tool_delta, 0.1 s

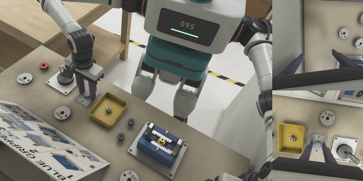R -119 681 497, 0 100 0, -86 0 51, 42. L 284 603 93, 0 100 0, -94 0 34, 128. Camera 702, 8 79 61, 99 -10 0

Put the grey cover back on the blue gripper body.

R500500500500500500494 L500500500
